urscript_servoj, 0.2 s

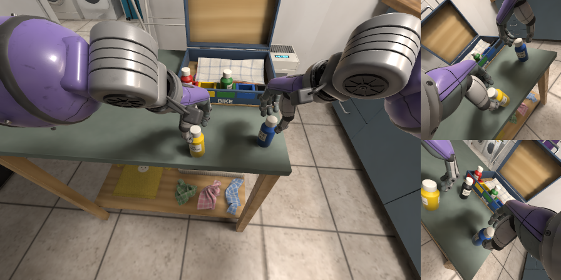R joints 107 53 -70 126 58 -76 50, 498 -112 94, 0 0 -100, 92 38 0, 42, tips 15 19 124, 21 75 126, 4 75 125, -13 76 122. L joints 115 46 -81 134 55 -81 67, 451 62 94, 0 0 -100, -93 37 0, 42, tips 15 -18 124, 21 -75 125, 4 -76 125, -12 -76 121. Torso joints 322. Base. Head 5 52. Camera 189 7 396, 61 5 -79, 9 -100 0
servoj([1.8639, 0.9214, -1.2266, 2.2040, 1.0074, -1.3319, 0.8667]) # right
rq_move(144) # right
set_thumb([0.015, 0.019, 0.124]) # right
set_index([0.021, 0.075, 0.126]) # right
set_middle([0.004, 0.075, 0.125]) # right
set_ring([-0.013, 0.076, 0.122]) # right
servoj([2.0154, 0.8099, -1.4120, 2.3446, 0.9565, -1.4116, 1.1627]) # left
rq_move(144) # left
set_thumb([0.015, -0.018, 0.124]) # left
set_index([0.021, -0.075, 0.125]) # left
set_middle([0.004, -0.076, 0.125]) # left
set_ring([-0.012, -0.076, 0.121]) # left
set_torso([0.322])
set_base([0.000, 0.000, 0.0000])
set_head([0.0876, 0.9070])

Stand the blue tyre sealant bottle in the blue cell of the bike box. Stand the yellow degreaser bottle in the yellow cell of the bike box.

servoj([1.8586, 0.9218, -1.2289, 2.2033, 1.0015, -1.3278, 0.8673]) # right
set_thumb([0.015, 0.018, 0.124]) # right
set_ring([-0.013, 0.075, 0.122]) # right
servoj([2.0116, 0.8102, -1.4142, 2.3447, 0.9508, -1.4095, 1.1630]) # left
rq_move(143) # left
set_middle([0.004, -0.075, 0.125]) # left
set_head([0.0894, 0.9068])
